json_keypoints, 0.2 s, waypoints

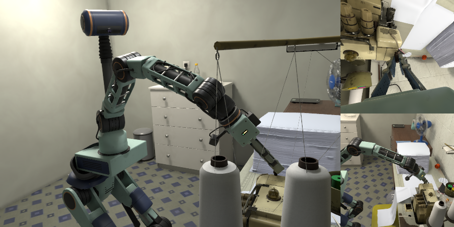R 755 -126 974, 55 33 -76, -51 86 1, 13. Camera 869 -877 1301, -50 84 -22, 86 50 -6
{"arm": {"points": [688.2, -166.6, 1065.6, 763.0, -140.5, 974.0, 746.2, -112.4, 974.2]}}

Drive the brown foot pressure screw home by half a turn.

{"arm": {"points": [682.4, -153.9, 1065.9, 757.7, -134.4, 974.0, 750.4, -115.8, 974.2]}}
